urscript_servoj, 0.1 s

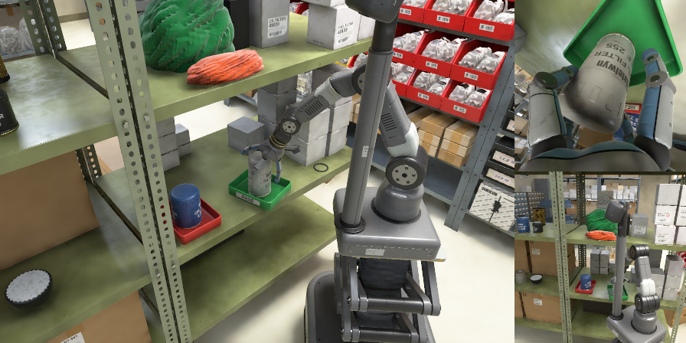R joints -70 23 114 -9 15 -77, 182 427 115, 20 43 -88, -91 42 0, 73, tips 0 -47 123, 75 0 122, 0 39 123, -75 0 122. Torso joints 51. Camera -916 351 861, 82 6 -57, 8 -100 0
servoj([-1.2278, 0.3956, 1.9900, -0.1484, 0.2632, -1.3464])
rq_move(108)
set_thumb([0.000, -0.047, 0.123])
set_index([0.075, 0.000, 0.122])
set_middle([0.000, 0.039, 0.123])
set_ring([-0.075, 0.000, 0.122])
set_torso([0.051])

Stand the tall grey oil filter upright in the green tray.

servoj([-1.2240, 0.3934, 1.9885, -0.1173, 0.2782, -1.3791])
rq_move(138)
set_thumb([0.000, -0.028, 0.120])
set_index([0.075, 0.000, 0.121])
set_middle([0.000, 0.012, 0.115])
set_ring([-0.075, 0.000, 0.121])
